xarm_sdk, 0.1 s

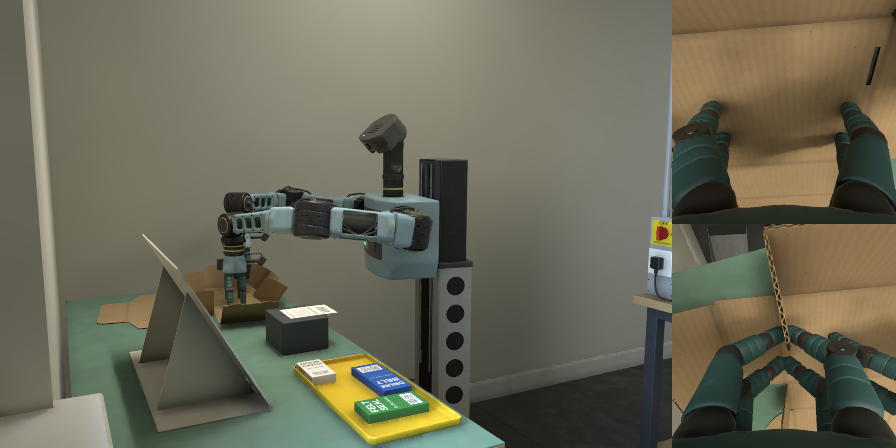R 501 -120 61, -2 0 -100, -1 100 0, 0, tips 19 -4 128, 19 8 130, -19 5 130, -19 -4 130. L 527 23 15, 1 1 -100, -2 100 1, 112, tips 18 64 132, 19 -69 130, -19 -68 130, -19 65 131. Base. Camera 589 1737 456, -20 -97 -13, -98 21 -1
right.set_servo_cartesian([500.8, -120.4, 60.6, 179.8, -0.9, -179.2])
right.set_gripper_position(0)
right.move_thumb(18.6, -4.0, 128.3)
right.move_index(18.6, 7.6, 130.5)
right.move_middle(-18.6, 4.7, 129.8)
right.move_ring(-18.6, -4.3, 129.9)
left.set_servo_cartesian([526.7, 22.7, 14.7, 179.5, 0.3, -178.9])
left.set_gripper_position(850)
left.move_thumb(18.1, 63.9, 132.2)
left.move_index(18.6, -69.0, 129.9)
left.move_middle(-18.6, -68.1, 130.4)
left.move_ring(-18.6, 65.5, 131.5)
base.move(0.0, 0.0, 0.0)

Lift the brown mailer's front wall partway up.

right.set_servo_cartesian([517.6, -118.4, 35.3, 180.0, 0.0, -179.3])
right.move_thumb(18.8, 22.6, 109.6)
right.move_index(18.6, -34.6, 93.6)
right.move_middle(-18.6, -34.1, 93.8)
right.move_ring(-18.6, 34.8, 93.6)
left.set_servo_cartesian([526.2, 22.9, 6.5, 179.9, -0.1, -179.2])
left.set_gripper_position(774)
left.move_thumb(18.6, 63.6, 132.1)
left.move_index(18.6, -64.9, 131.9)
left.move_middle(-18.6, -64.6, 132.3)
left.move_ring(-18.6, 61.9, 132.8)
base.move(0.1, 0.1, 0.0)
